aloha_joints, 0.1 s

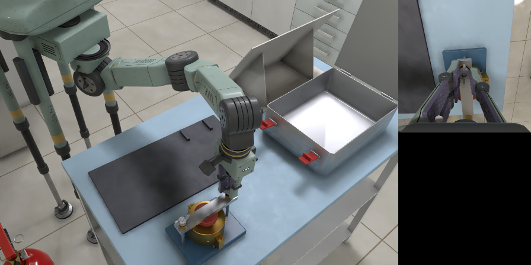R joints -12 110 79 52 80 110 73, 828 -172 145, 0 0 -100, 89 -45 0, 15. Torso joints 573. Base. Camera 1025 -643 862, -36 59 -72, 85 53 1
[-0.205, 1.917, 1.383, 0.904, 1.400, 1.928, 1.274, 0.13, 0.573, 0.000, 0.000, 0.000]

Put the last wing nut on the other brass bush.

[-0.206, 1.913, 1.380, 0.907, 1.403, 1.928, 1.373, 0.00, 0.573, 0.000, 0.000, 0.000]
